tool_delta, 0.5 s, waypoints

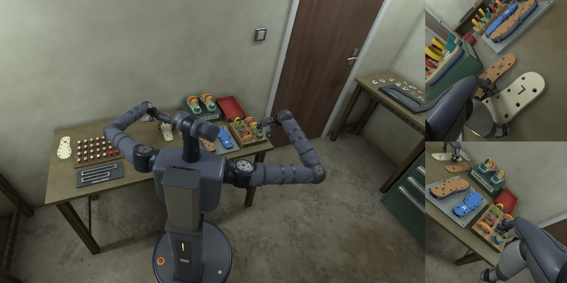R 333 973 1070, 0 100 0, -44 0 90, 82, tips 15 -2 124, 24 95 125, 6 95 125, -10 41 66, -21 39 59. L -274 1162 1294, 1 100 0, -97 1 -22, 65, tips 15 -6 124, 24 -85 125, 6 -88 125, -10 -40 64, -21 -39 57. Base. Camera 1143, 3 70 71, 100 -4 0

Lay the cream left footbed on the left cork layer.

R500500500500500500499t500500500i500500500m500500500r500500500l500500500 L500500480500500500483t501492500i500504500m500506500r500500495l501500497 B500500500
